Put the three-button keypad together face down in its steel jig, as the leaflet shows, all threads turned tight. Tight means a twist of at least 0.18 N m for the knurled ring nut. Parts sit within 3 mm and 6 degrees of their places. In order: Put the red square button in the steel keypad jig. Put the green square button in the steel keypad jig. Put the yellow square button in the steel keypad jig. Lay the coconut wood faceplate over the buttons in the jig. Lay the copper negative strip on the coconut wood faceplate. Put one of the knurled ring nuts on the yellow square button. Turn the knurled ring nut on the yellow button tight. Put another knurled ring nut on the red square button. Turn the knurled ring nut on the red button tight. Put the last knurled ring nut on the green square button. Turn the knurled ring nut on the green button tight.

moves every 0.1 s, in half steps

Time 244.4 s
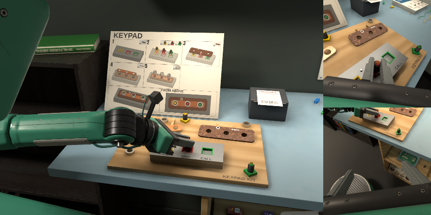C528 R556584336462568562587504549110e605613244 L518612423578548539544501410014e382589400

L497508498
L497506498
L498502499
hold
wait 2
L498500499
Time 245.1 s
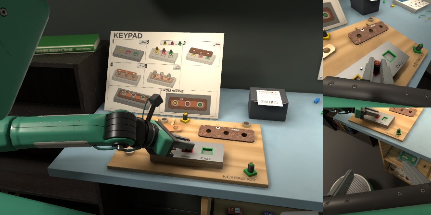C528 R556584336462568562587504549110e605613244 L518614423578548539544500410014e382590400

hold
L498500499
L497500498500502500516
hold
L498498499
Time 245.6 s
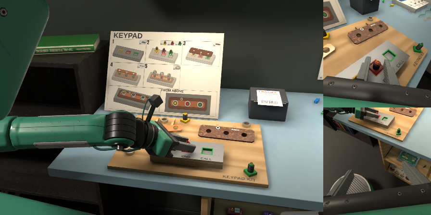C528 R556584336462568562587504549110e605613244 L518614423579549538544500410030e382590400

hold
hold
hold
L499476497
L507454492500500500512
L532448477500506500500
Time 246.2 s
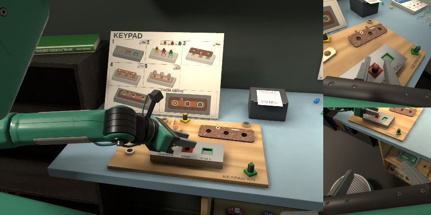C528 R556584336462568562587504549110e605613244 L519610423579549538544501410036e383587400

L559460460499512502500e553470513
L574476451499514502500e570474511
L578488447499516502500e573488506
L580496448499516502500e578494502
L578500447500516500500e580494499
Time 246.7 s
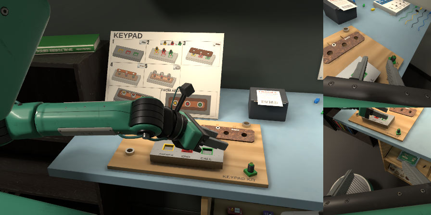C528 R556584336462568562587504549110e605613244 L539604411582550527531500405042e401582403

L568508452500514500500e568498496
L556516461500512500500e560504494
L536522475500508500500
L515522486500506500500
L503514495
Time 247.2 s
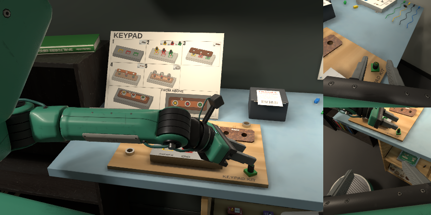C528 R556584336462568562587504549110e605613244 L552609402584551519522500402042e413583402

hold
hold
hold
hold
L504510500
L513524501
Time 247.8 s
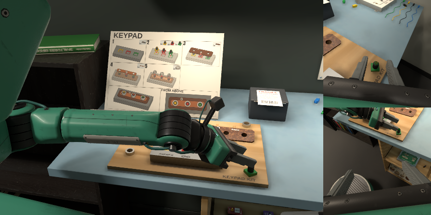C528 R556584336462568562587504549110e605613244 L553611402584551519522500402042e414584401

L516530500
L513528501
L508520502
L506514501
L503506499
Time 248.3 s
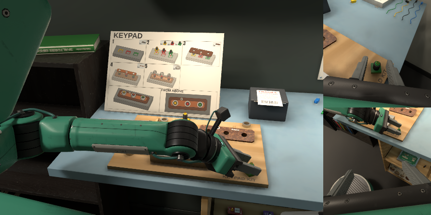C528 R556584336462568562587504549110e605613244 L557618403584551519522500402042e418589400

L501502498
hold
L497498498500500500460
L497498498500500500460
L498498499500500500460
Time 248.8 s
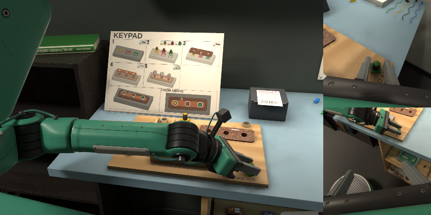C528 R556584336462568562587504549110e605613244 L557618403584551519522500402019e418589400

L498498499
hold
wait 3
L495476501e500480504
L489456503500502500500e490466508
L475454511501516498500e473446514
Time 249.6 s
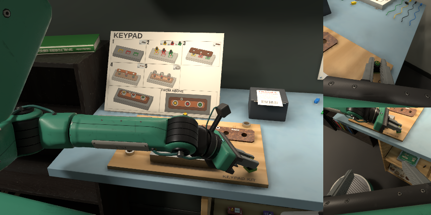C528 R556584336462568562587505549110e605613244 L556614403584551518521500402014e417586401

L460462520499530497500e458434517
L450474529499534497500e448444513
L448484532500534496500e452486506
L447492534500534496500e456536499
L444498532500536496500
